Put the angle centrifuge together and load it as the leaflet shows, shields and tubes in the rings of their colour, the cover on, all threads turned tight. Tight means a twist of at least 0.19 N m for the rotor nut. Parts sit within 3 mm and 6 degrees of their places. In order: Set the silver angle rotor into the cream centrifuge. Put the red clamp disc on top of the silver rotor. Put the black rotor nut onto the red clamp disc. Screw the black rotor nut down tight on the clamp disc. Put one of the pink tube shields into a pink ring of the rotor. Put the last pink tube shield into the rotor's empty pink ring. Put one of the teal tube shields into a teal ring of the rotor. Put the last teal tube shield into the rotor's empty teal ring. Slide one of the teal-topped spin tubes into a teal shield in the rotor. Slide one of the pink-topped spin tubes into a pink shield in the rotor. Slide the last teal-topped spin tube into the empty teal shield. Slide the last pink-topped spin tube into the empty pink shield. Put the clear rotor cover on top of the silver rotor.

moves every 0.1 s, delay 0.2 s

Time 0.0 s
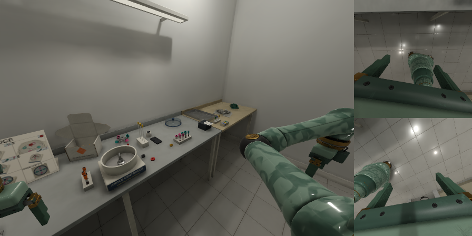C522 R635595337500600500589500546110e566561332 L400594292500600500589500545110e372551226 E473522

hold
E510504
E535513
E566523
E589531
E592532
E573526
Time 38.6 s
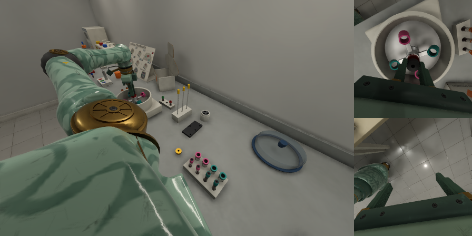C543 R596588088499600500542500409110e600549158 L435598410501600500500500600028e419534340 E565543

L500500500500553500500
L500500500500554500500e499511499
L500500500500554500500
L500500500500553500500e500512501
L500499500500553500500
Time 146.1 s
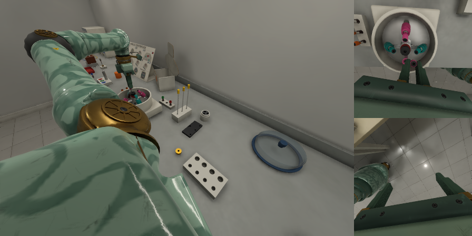C543 R596588088499600500542500409110e600549158 L434584406499600493558495419015e421523339 E565543

hold
hold
L497506499499500501500
L495512497
L495514496499500501500
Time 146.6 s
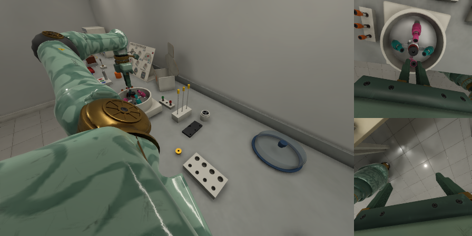C543 R596588088499600500542500409110e600549158 L432585408498600494562497422015e421524340 E565543

L494513494
L494514494
L493515494
L493516494
L494514494
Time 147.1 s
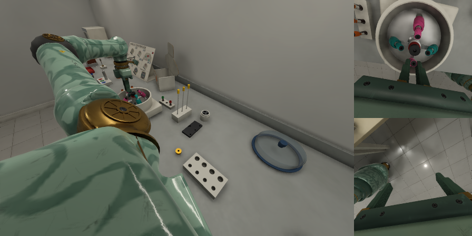C543 R596588088499600500542500409110e600549158 L429592405496600493562497422015e419525339 E565543

L495510495
L497506497
L498503499
hold
hold
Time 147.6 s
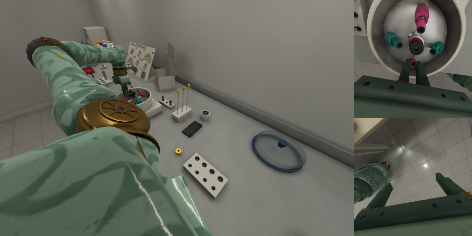C543 R596588088499600500542500409110e600549158 L427598403496600493562497422015e418526338 E565543

L501500499500497500500
L501500498500495500500
hold
hold
hold
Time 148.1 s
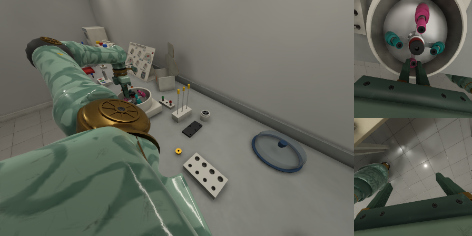C543 R596588088499600500542500409110e600549158 L427599403496600493566497425015e418526337 E565543

L499500501500504500500
L498500502500507500500
L498500502500505500500
L499500501500502500500
hold
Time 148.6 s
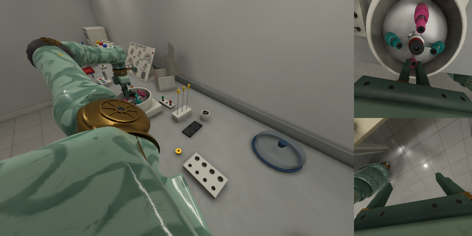C543 R596588088499600500542500409110e600549158 L426599403496600493561497421015e418526338 E565543

hold
L500500499500499500500
L501500499500498500500
L501499499500497500500
L500499499500497499500
L500500499500497499500
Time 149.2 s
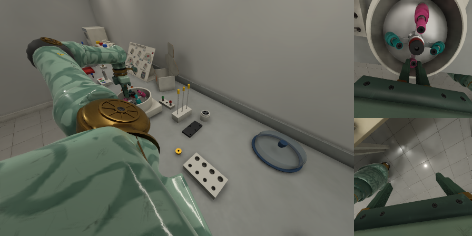C543 R596588088499600500542500409110e600549158 L427599403496600493562497422015e418526338 E565543

L500500499500497500500
hold
hold
hold
L500500500500500500512
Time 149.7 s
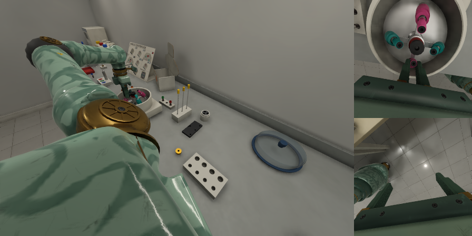C543 R596588088499600500542500409110e600549158 L427599403497600492565496424015e418526337 E565543

hold
hold
hold
L501497501
L505487504
L513478506500500499500
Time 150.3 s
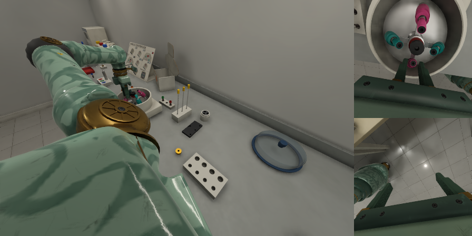C543 R596588088499600500542500409110e600549158 L427599403497600492565496424027e418526338 E565543

L529479498501501491503
L545484487502501483504
L553487479502501479500e483503482
L557489475501502477500
L559492474501502476500
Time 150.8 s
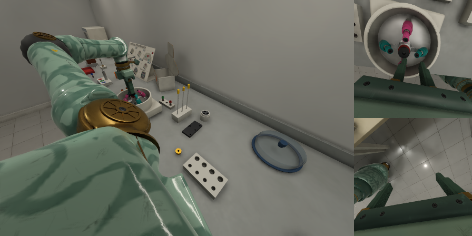C543 R596588088499600500542500409110e600549158 L442589401513599494563488423031e415524334 E565543

L560493473501502478505
L558495472500503484500
L556497472498505491503
L555499473498506495500e506506510
L555501473498505496503
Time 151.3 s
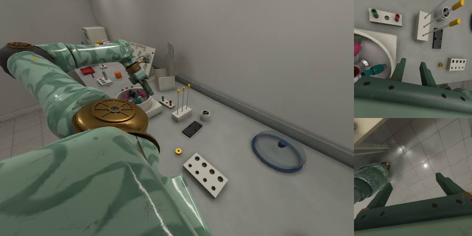C543 R596588088499600500542500409110e600549158 L476586385546589493551468420039e411527329 E565543

L554502473498505496500
L554502473498505496503
L555504473499505496500
L554505474499505497500
L554506476502504498500
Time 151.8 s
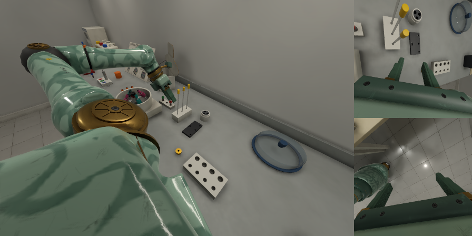C543 R596588088499600500542500409110e600549158 L502586372550586487542463417045e418529338 E565543

L555507478505503499503
L555508478506503500500
L555509479506502500500
L554510480506502500500
L554510481505502500504
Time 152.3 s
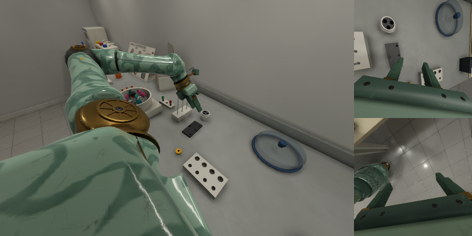C543 R596588088499600500542500409110e600549158 L534591358549586490536469412048e436536353 E565543

L554510482505502500500
L555510482506502500500e559525514
L555510482506501501500e562521509
L555509483505501503500e566519503
L555510483505501504500e568517497
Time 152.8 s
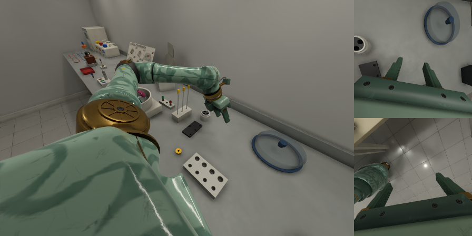C543 R596588088499600500542500409110e600549158 L564597348547588496532479408052e467550362 E565543

L554510483505501505500e567512491
L554509484505501505500e566508485
L555509485505501505500e564505480
L554509485505501505500
L554509484505501505500
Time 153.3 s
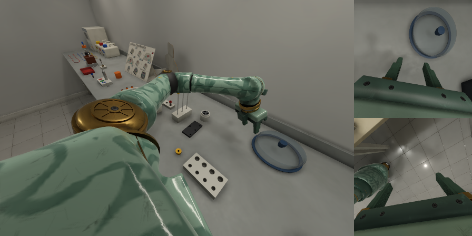C543 R596588088499600500542500409110e600549158 L591601339540592502532488406052e503556356 E565543

L552508485504501505500
L548508487504500504500
L538506490504500503500
L526504493503500502500
L513501498
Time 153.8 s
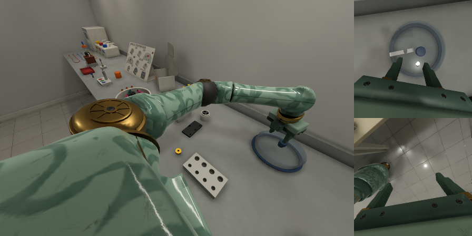C543 R596587088499600500542500409110e600549158 L618606331531595508531497405052e531555335 E565543

hold
hold
hold
hold
hold
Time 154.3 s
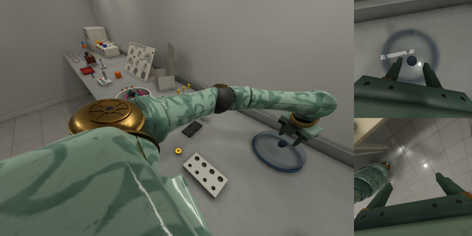C543 R596588088499600500542500409110e600549158 L623607330530595509531500405052e535555331 E565543

L499510500
L499520501501501500500
L500522501
L500518500
L499512500500500500500
L499507500500500500471
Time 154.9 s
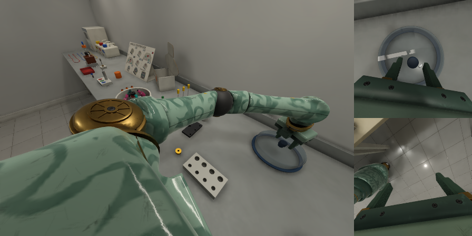C543 R596587088499600500542500409110e600549158 L623615330530595510530500405052e535559330 E565543

hold
hold
hold
L499497500
L497486502
L492472505500500500490
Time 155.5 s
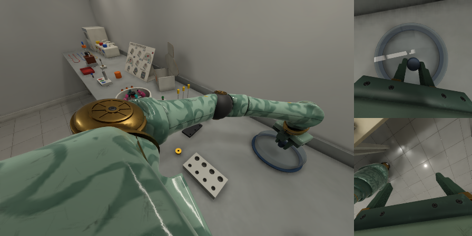C543 R596587088499600500542500409110e600549158 L623617330530595510530500405029e535560330 E565543

L479466514501500500500
L466465522502500499500
L459465527503500498500e460483540
L458466527503499499500
L458466527503499499500
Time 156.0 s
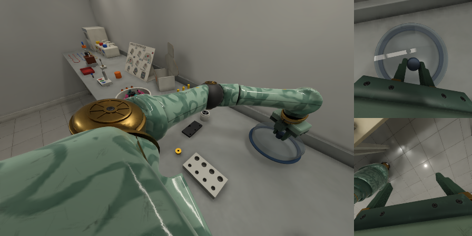C543 R596587088499600500542501409110e600549158 L613603337531594512531502405029e522553345 E565543

L457466527503500499500
L457466527502500499500
L456466527502499499500
L456467526503499499500
L456467526502500498500
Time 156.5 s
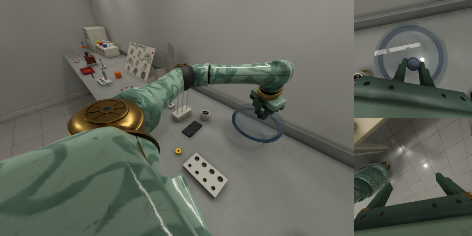C543 R596588088499600500542501409110e600549158 L588584353533593518532507405029e500545358 E565543

L456468526501500496500
L456468525500499494500
L456469524499499493500
L455469524498500493500
L454469524498500493500
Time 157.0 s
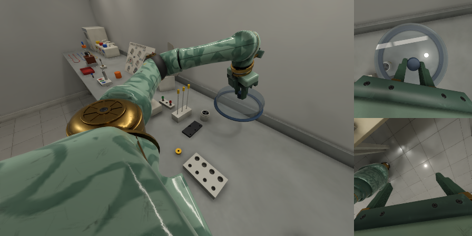C543 R596588088499600500542500409110e600549158 L567569365540590519533505406029e473540363 E565543

L453471524499499493500
L452475524499499493500
L450478523498499493500
L448483523496494494500
L446489523494488497500
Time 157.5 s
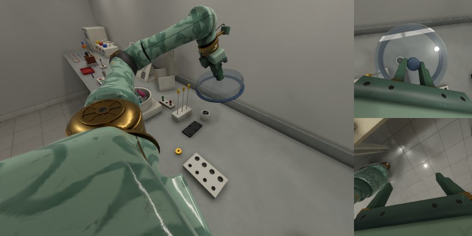C543 R596588088499600500542500409110e600549158 L542554378552584516533498406029e446538358 E565543

L445496522492482500500
L444502521490479502500e473501484
L443506520489477502500
L443510519488477502500
L443514518488477502500
